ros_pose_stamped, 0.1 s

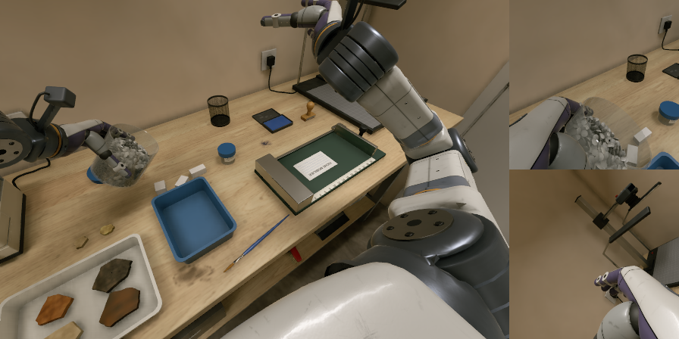R 490 -378 422, 98 19 -4, 19 -98 7, 96, tips 15 -12 123, 21 106 124, 4 106 125, -13 107 122, -28 104 102. L 581 -7 179, -11 -48 -87, -97 24 -1, 96, tips 13 15 122, 21 -107 124, 3 -97 126, -13 -98 122, -28 -94 107. Camera 117 -45 515, 56 -39 -73, -57 -82 0
right_pose: {position: {x: 0.4896, y: -0.3781, z: 0.4224}, orientation: {x: -0.714, y: -0.091, z: -0.693, w: 0.042}}
right_gripper: {position: 0.0960}
right_thumb: {thumb_x: 0.0149, thumb_y: -0.0120, thumb_z: 0.1231}
right_index: {index_x: 0.0211, index_y: 0.1056, index_z: 0.1242}
right_middle: {middle_x: 0.0039, middle_y: 0.1063, middle_z: 0.1253}
right_ring: {ring_x: -0.0126, ring_y: 0.1067, ring_z: 0.1216}
right_little: {little_x: -0.0281, little_y: 0.1044, little_z: 0.1022}
left_pose: {position: {x: 0.5814, y: -0.0067, z: 0.1793}, orientation: {x: 0.594, y: -0.763, z: 0.160, w: 0.199}}
left_gripper: {position: 0.0960}
left_thumb: {thumb_x: 0.0129, thumb_y: 0.0155, thumb_z: 0.1216}
left_index: {index_x: 0.0206, index_y: -0.1067, index_z: 0.1238}
left_middle: {middle_x: 0.0031, middle_y: -0.0971, middle_z: 0.1260}
left_ring: {ring_x: -0.0131, ring_y: -0.0976, ring_z: 0.1215}
left_little: {little_x: -0.0283, little_y: -0.0940, little_z: 0.1072}

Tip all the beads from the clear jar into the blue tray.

right_pose: {position: {x: 0.4885, y: -0.3786, z: 0.4227}, orientation: {x: -0.714, y: -0.091, z: -0.693, w: 0.042}}
left_pose: {position: {x: 0.5460, y: 0.0110, z: 0.1643}, orientation: {x: 0.572, y: -0.797, z: 0.114, w: 0.155}}
left_gripper: {position: 0.0876}
left_thumb: {thumb_x: 0.0155, thumb_y: -0.0275, thumb_z: 0.1273}
left_index: {index_x: 0.0200, index_y: -0.0830, index_z: 0.1291}
left_middle: {middle_x: 0.0039, middle_y: -0.0812, middle_z: 0.1248}
left_ring: {ring_x: -0.0125, ring_y: -0.0923, ring_z: 0.1220}
left_little: {little_x: -0.0281, little_y: -0.0932, little_z: 0.1075}
